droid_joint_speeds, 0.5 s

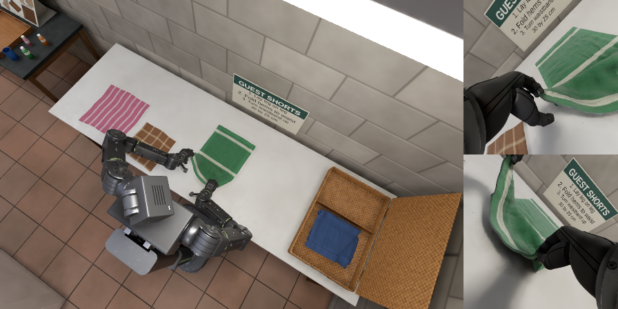R joints 19 26 -87 98 -29 -66 90, 348 -19 62, 19 3 -98, 97 16 19, 0, tips 10 43 100, 15 48 105, 3 43 103, -10 42 102, -23 43 92. L joints 41 52 -93 117 2 -65 91, 395 168 137, 1 0 -100, -100 0 -1, 44, tips 12 -11 105, 18 -68 105, 4 -68 105, -10 -68 102, -24 -69 92. Torso joints 934. Base. Camera 94 -281 1583, 30 16 -94, 54 -84 3

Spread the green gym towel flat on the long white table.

[0.00, 0.27, -0.08, 0.18, -0.09, 0.22, -0.03, 1.00, 0.000, 0.000, 0.000, 0.000, 0.000, 0.000, -0.001, -0.002, 0.000, 0.000, -0.002, 0.000, 0.000, 0.000, 0.000, -0.24, 0.00, -0.07, -0.01, -0.32, -0.01, 0.18, 0.46, 0.000, 0.000, 0.000, -0.001, 0.002, 0.000, -0.003, 0.000, 0.000, 0.000, 0.000, 0.000, 0.000, 0.000, 0.000, 0.000, 0.000, 0.000, 0.000]
